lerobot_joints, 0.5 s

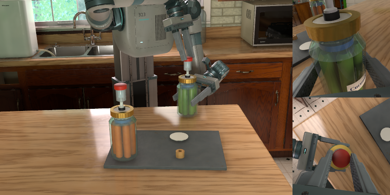R joints 108 24 -89 132 -93 85 91, 474 -25 1169, 33 11 -94, 31 -95 0, 39. L joints 5 6 -14 125 -117 76 -41, 480 -45 986, 27 -91 -31, -96 -28 0, 89. Torso joints 791. Base. Camera 1696 -822 1514, -85 42 -34, 45 89 -4
{"right_j1.pos": 108.0, "right_j2.pos": 23.8, "right_j3.pos": -89.3, "right_j4.pos": 131.5, "right_j5.pos": -92.6, "right_j6.pos": 85.2, "right_j7.pos": 90.8, "right_grip.pos": 30, "left_j1.pos": 5.0, "left_j2.pos": 6.4, "left_j3.pos": -13.9, "left_j4.pos": 125.2, "left_j5.pos": -117.5, "left_j6.pos": 75.8, "left_j7.pos": -41.4, "left_grip.pos": 70, "t1.pos": 790.7, "forward.pos": 0.0, "left.pos": 0.0, "turn_left.pos": 0.0}

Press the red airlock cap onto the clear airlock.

{"right_j1.pos": 107.4, "right_j2.pos": 23.8, "right_j3.pos": -89.6, "right_j4.pos": 131.1, "right_j5.pos": -92.5, "right_j6.pos": 84.9, "right_j7.pos": 90.2, "right_grip.pos": 23, "left_j1.pos": 5.3, "left_j2.pos": 6.4, "left_j3.pos": -14.0, "left_j4.pos": 125.4, "left_j5.pos": -117.8, "left_j6.pos": 76.1, "left_j7.pos": -40.9, "left_grip.pos": 61, "t1.pos": 789.3, "forward.pos": 0.0, "left.pos": 0.1, "turn_left.pos": 0.0}
